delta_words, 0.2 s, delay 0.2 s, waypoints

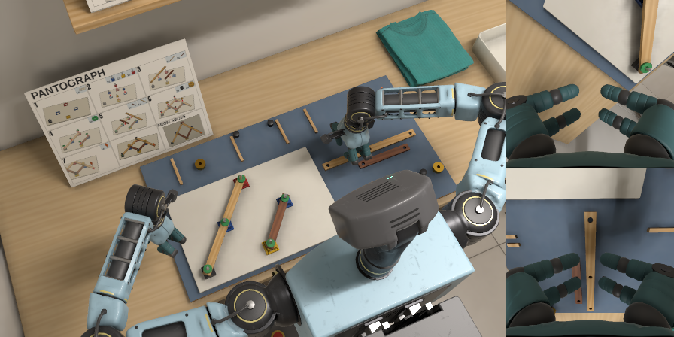R 244 1346 712, 1 100 0, -39 1 92, 23, tips 19 -19 109, 19 20 109, -19 19 109, -19 -19 109. L -238 1293 437, -2 100 -4, 86 0 -51, 24, tips 19 20 109, 19 -20 109, -19 -20 109, -19 20 109. Base. Camera 2242, -1 90 44, 100 1 0

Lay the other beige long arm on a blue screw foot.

R left 12 down 35 near 5 tipaway 0 open 1t500500500i500499500m500500500r500500499 L left 18 up 9 away 13 tipaway 2 cw 12 tipright 1 open 1t500500500i500500500m500501499r500500500 B500500500
